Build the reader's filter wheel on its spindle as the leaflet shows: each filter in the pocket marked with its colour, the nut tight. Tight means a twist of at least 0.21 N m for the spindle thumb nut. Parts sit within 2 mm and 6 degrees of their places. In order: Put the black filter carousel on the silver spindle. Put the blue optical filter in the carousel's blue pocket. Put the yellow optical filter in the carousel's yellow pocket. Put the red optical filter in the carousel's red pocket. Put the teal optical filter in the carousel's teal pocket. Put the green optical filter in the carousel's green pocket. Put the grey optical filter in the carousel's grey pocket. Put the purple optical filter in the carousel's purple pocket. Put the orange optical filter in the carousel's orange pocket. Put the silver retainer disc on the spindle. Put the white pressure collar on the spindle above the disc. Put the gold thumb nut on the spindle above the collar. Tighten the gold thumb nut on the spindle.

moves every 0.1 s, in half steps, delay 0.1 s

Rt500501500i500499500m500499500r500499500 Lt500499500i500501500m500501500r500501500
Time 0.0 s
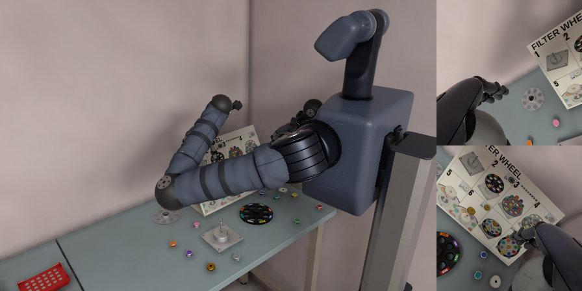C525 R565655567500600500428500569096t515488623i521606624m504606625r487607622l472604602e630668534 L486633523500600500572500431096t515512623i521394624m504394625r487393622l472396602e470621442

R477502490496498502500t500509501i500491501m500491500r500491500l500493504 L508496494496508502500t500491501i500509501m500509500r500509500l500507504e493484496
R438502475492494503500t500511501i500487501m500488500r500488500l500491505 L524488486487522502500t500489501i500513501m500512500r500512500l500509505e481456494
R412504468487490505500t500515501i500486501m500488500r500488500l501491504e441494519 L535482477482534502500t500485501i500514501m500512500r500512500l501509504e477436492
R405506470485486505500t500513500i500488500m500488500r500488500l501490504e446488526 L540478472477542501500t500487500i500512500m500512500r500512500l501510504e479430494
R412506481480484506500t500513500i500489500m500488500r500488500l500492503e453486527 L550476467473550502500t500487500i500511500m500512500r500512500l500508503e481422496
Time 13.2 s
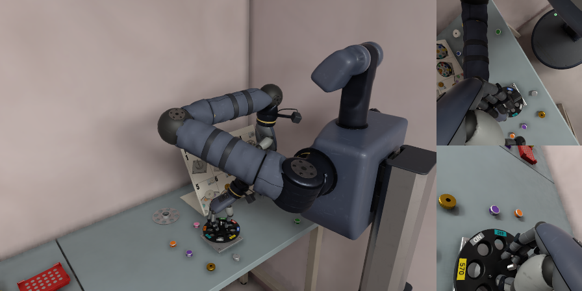C525 R500708516500600504402501478020t515528625i521564626m504562626r488557622l472558609e597678544 L528631492447574459451434443042t515482625i521425625m504425625r488424622l473422609e473582458

R501508499
R501510499
R501510501
hold
hold
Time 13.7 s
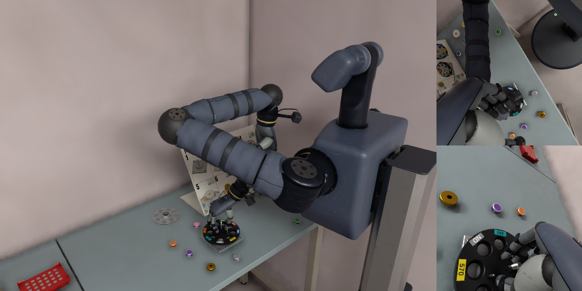C525 R500710516499600504402500478020t515528625i521564626m504562625r488557622l472558609e598679543 L529630492447574459451434443042t515482625i521425625m504425625r488424622l473422609e473582458

hold
R500498500500500500500t502512496m500495498
hold
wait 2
R500502500500498500500t501511498i499493498m500496499
R501504499500496500500t500505499i500497499m500498499
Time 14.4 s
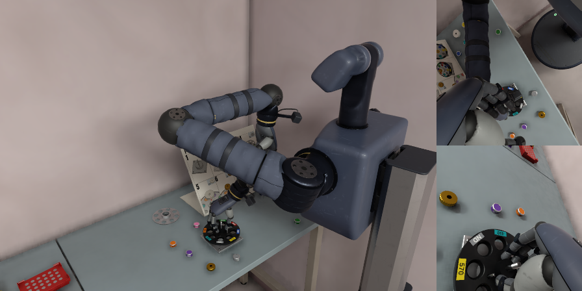C525 R500710516499600504402500478020t515528624i521564626m504562625r488557622l472558609e598679543 L529631492447574459451434443042t515482625i521425625m504425625r488424622l473422609e473582458

R503504500501494499500t500499500i500501500m500501500
R501504501500494497500t500498500i500502500m500502500r500502500l500502500
R500504500500494497500t500497500i500503500m500503500r500504500l500504500
R501504499500494500500t500496500i500505500m500504500r500505500l500505500
R503504500500494500500t500493500i500511500m500510500r500511500l499514501
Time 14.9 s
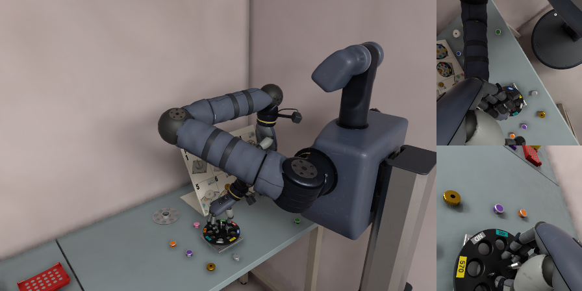C525 R500710516500600504404501474024t515525624i521565625m504564625r488558622l472560609e597678544 L529631492447574459451434443042t515482625i521425625m504425625r488424622l473422609e473582458

R503502500500494500500t500496500i500512500l499514500
R500492500t500497500i500511500r500509500l500511500
R499480499i500507500r500507500l501504500
R497464500i500499500
R500456500i500496500l501500500
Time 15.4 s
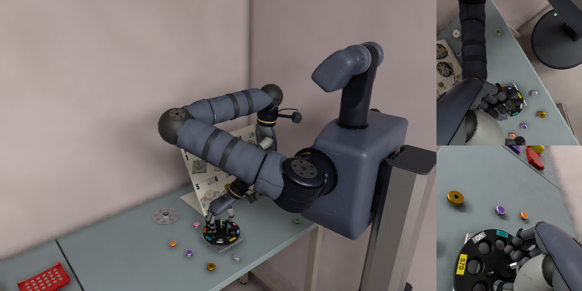C525 R500708516499600504405500470041t515520624i521578625m504573625r488571622l471575609e597677545 L529631492447574459451434443042t515482625i521425625m504425625r488424622l473422609e473582458

R500458500
R500466500t500501500
R500482500
hold
hold
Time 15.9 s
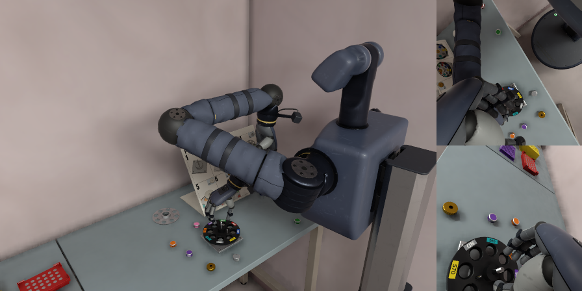C525 R500699516499600504405500470039t515520624i521574625m504574625r487574622l472575609e594675547 L529631492447574459451434443042t515482625i521425625m504425625r488424622l473422609e473582458

hold
Rt500496501i500504502m500496498r500499499
Rt500487502i498515502m501483487r500487494l501495499
Rt500476500i496525500m502471467r502470476l504478490
Rt500474498i495525497m502476458r502468456l507463470
Rt500479497i496517496m502488465r503481453l505470457
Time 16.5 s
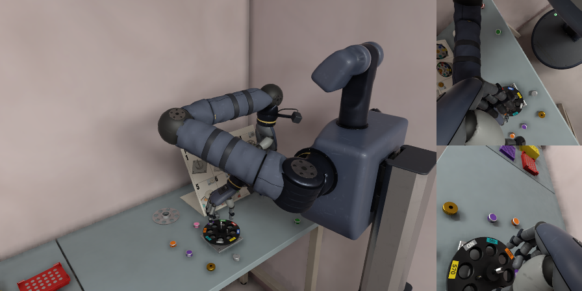C525 R500699516499600504405500470053t515504626i518594627m505549602r487551607l474560604e594675547 L529631492447574459451434443042t515482625i521425625m504425625r488424622l473422609e473582458

Rm501498481r501497471l503487465
Ri499503499m500500492r500501488l500499480
Rl500501493
Rr500500498l500501497
Rr500500499l501500498
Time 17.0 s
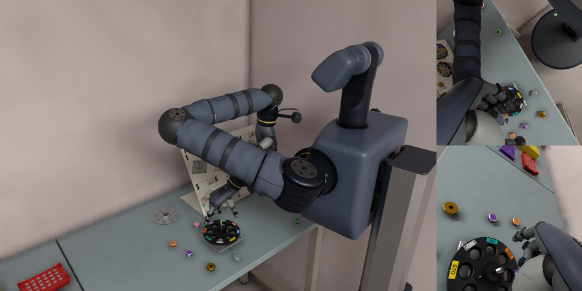C525 R500699516499600504405500470072t515487623i515606623m506544574r490540567l478538561e594675547 L529631492447574459451434443042t515482625i521425625m504425625r488424622l473422609e473582458

R505500507500502500500t500510502i500488502r500500499l501501499 L492500500501498499500
R517502526500512500500t500512502i500482502 L463502499503494494500
R530504550500526500500t500514501i500484501 L429504497508486488500
R542508572499542499500t500511500i500488500 L398506495519476482500
R547510582499556499500t500509500i500488500 L379508492526468478500
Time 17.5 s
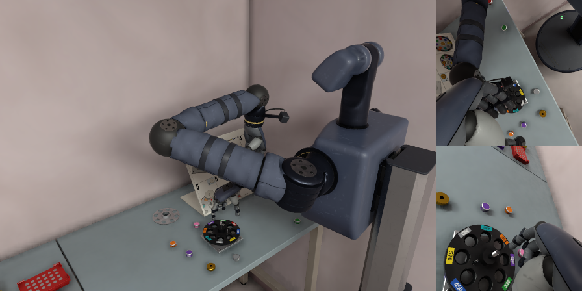C525 R504700522500600504402500479053t515499625i515589626m506544574r490540566l479539560e599676548 L521631492453578458451438439042t515482625i521425625m504425625r488424622l473422609e469586449

R547510579500566500500t500511500i500488500 L371512489533460473500
R544510573500570500500t500511500i500489500 L371516489537456475500
R541510568500570500500t500510500i500495500 L371520489540456477500
R538512565500568500500t500509500i500496500 L375524491540458480500e529542369
R541512565500568500500t500500499i500496500l500500499 L378528490539460484500e536526391
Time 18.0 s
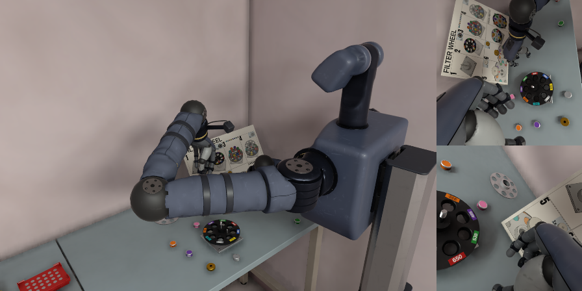C525 R517702545501600502410500544028t515516625i515574625m506544574r490540566l479539560e613681546 L485636490490597478472476407042t515482625i521425625m504425625r488424622l473422609e465603408

R544512568500570500500t500499500i500499500 L385528492532468489500
R545514569500570500500t500501500i500499500 L405526494524478495500
R544516571500570500500t500508499i500495499m500500499r500500499 L433520498515486498500
R544516571500570500500t500505500i499500500m500500501r499500500 L467510500
R544518571500570500500r500500501e488504486
